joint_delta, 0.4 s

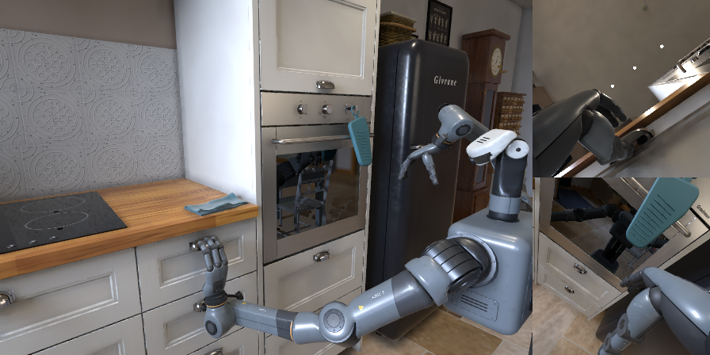R joints 120 91 -59 119 -71 101 -120, 343 -130 977, 0 0 -100, 100 0 0, 96, tips 17 -13 122, 29 106 123, 6 107 125, -18 107 121. L joints 31 43 -5 42 40 89 20, 599 575 826, 73 1 68, 68 -2 -73, 37, tips 17 -22 123, 26 -75 125, 6 -75 124, -15 -75 121. Torso joints 313. Camera -193 946 1201, 79 -59 -19, -60 -80 -1

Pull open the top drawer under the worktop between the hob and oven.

R499501500501500499500500 L490505511531499478492506t500507501i500500500r500500500
